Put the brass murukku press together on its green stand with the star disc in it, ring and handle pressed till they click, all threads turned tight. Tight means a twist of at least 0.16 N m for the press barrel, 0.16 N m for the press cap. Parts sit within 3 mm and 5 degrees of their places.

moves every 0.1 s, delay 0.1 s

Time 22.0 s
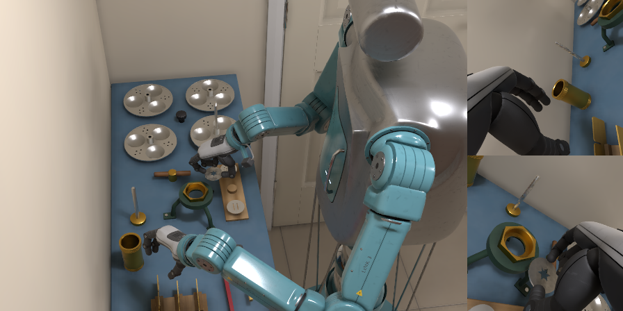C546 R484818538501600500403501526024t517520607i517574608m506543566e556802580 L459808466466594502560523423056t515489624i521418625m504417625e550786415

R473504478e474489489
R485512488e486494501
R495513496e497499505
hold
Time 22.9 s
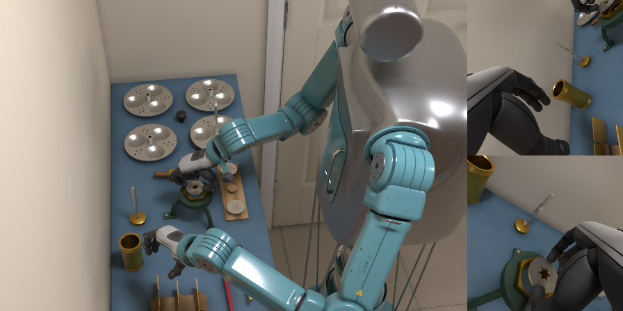C546 R474822530501600500403501526024t517520607i516574608m506544564e544798574 L459808466466594502560523423056t515489624i521418625m504417625e550786415

R501506500
R501506500
R500504500
R500502500
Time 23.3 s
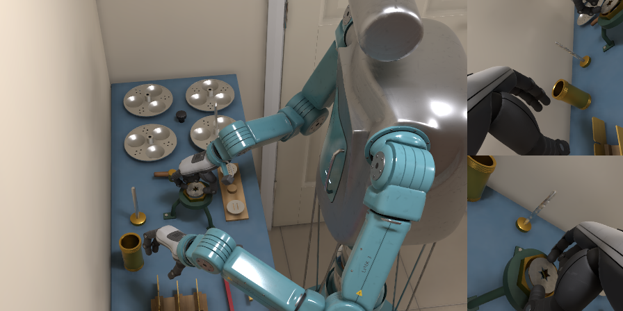C546 R474824530501600500403501526024t517520607i516574608m506544564e545798575 L459808466466594502560523423056t515489624i521418625m504417625e550786415

hold
hold
Rt500502500i500498500
R500500500t500501500i500499500
Rt500499500i500501500
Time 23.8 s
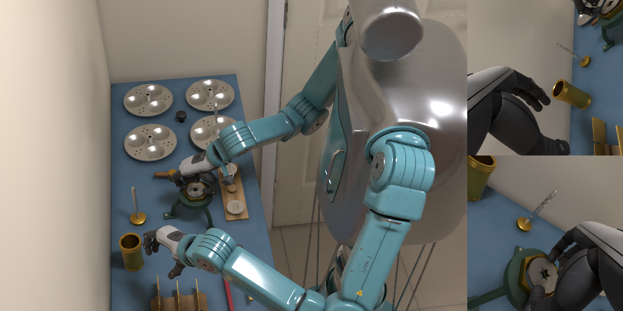C546 R474824530501600500403500526024t517520607i516574608m506544564e545798575 L459808466466594502560523423056t515489624i521418625m504417625e550786415

R500499500t499498500i500502500
R500498500t499497500i500503500
R500497500t499496500i499504500m500500501
R500496500t500494504i499506504m500499505
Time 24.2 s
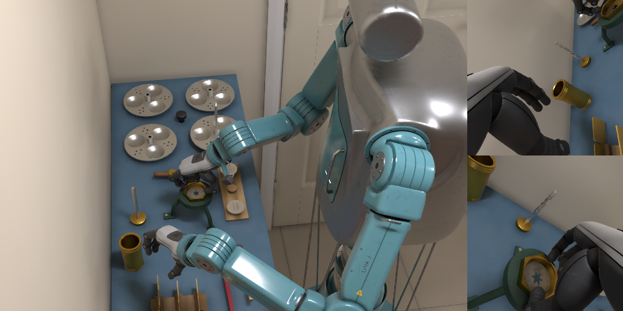C546 R474824530501600500403501526028t516517607i516576608m506544564e545798575 L459808466466594502560523423056t515489624i521418625m504417625e550786415

R500496500t500495504m500499507
Rm500499507
Rm500500505
Rm500500503
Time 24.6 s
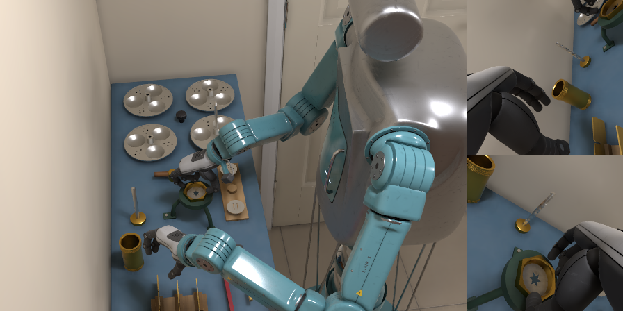C546 R474822530501600500403501526035t516512611i515581612m506543571e545798575 L459808466466594502560523423056t515489624i521418625m504417625e550786415

hold
Rm500500501
Lt500501500i500499500
Lt500505501i501493501m501497501
Lt500514501i502486501m501489501
Lt500520499i502480499m502481500
Lt501518498i502486499m502480500
